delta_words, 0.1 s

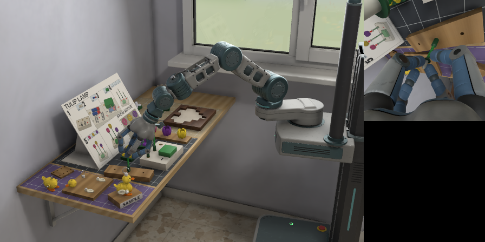R -225 857 1555, -54 84 -3, 6 0 -100, 5, tips 0 -11 158, 28 0 157, 0 13 159, -28 0 158. Base. Camera 967, -1 42 91, 100 2 0

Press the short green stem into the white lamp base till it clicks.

R right 0 close 5t500503499i500500500m500486495r500500500 B500500500
